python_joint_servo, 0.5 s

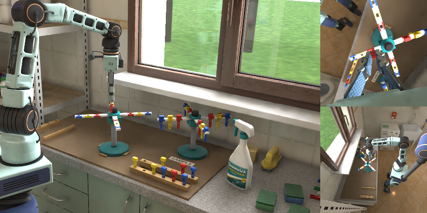R joints -40 10 -33 100 6 71 38, 452 86 1194, 0 0 -100, 53 85 0, 13. Torso joints 430. Base. Camera -347 -1251 1695, 59 74 -33, 79 -61 4
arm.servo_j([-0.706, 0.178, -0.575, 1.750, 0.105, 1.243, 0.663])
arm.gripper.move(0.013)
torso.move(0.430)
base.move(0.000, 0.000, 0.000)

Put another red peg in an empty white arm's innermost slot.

arm.servo_j([-0.806, 0.163, -0.482, 1.813, 0.090, 1.186, 0.741])
arm.gripper.move(0.000)
